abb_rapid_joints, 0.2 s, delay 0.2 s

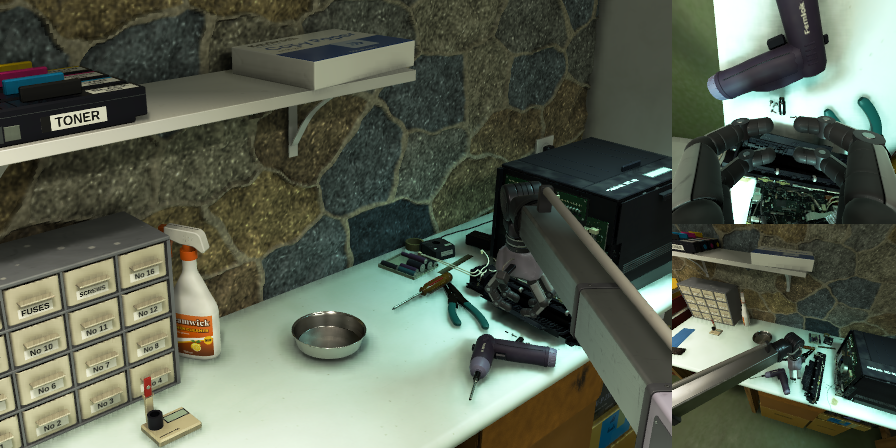R joints 85 238 302 -6 -83 -51, 123 -1050 82, -9 -14 -99, 84 -54 0, 19, tips 18 -17 130, 18 18 131, -18 18 131, -18 -18 131. Torso joints 795. Camera 428 436 860, 4 -93 -38, -100 -5 1
MoveAbsJ [84.6,237.9,302.4,-5.9,-82.6,-51.3], vmax, fine, tool0;
g_MoveTo 19.0;
Set_thumb [18.4,-17.4,130.5];
Set_index [18.4,17.6,130.9];
Set_middle [-18.4,17.6,130.9];
Set_ring [-18.4,-17.6,130.9];
Set_torso [794.6];

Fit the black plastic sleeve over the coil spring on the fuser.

MoveAbsJ [84.6,237.2,301.7,-6.2,-82.2,-51.2], vmax, fine, tool0;
Set_thumb [18.4,-17.4,131.0];
Set_index [18.4,17.5,131.5];
Set_middle [-18.4,17.5,131.5];
Set_ring [-18.4,-17.5,131.5];
Set_torso [746.6];
